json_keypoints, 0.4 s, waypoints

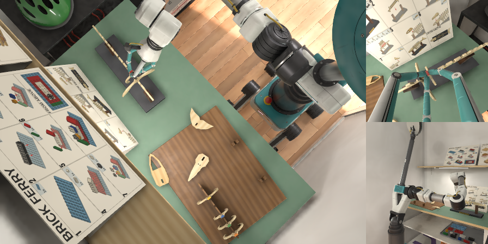R 534 -478 156, 52 -12 -85, -78 -47 -41, 3, tips 0 -6 198, 10 5 200, -5 2 198. Base. Camera 624 -103 1468, -8 -9 -99, -73 68 0
{"arm": {"points": [471.8, -463.5, 257.6, 543.2, -472.6, 160.9, 525.2, -483.5, 151.4], "thumb": [0.0, -6.5, 198.4], "index": [10.2, 5.4, 200.2], "middle": [-5.3, 2.5, 198.5]}, "base": [0.0, 0.0, 0.000]}

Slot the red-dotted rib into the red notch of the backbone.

{"arm": {"points": [472.0, -463.9, 257.1, 544.1, -472.5, 160.7, 524.6, -484.3, 150.4], "thumb": [0.0, -7.7, 198.5], "index": [11.4, 5.9, 200.2], "middle": [-6.5, 2.9, 198.4]}}
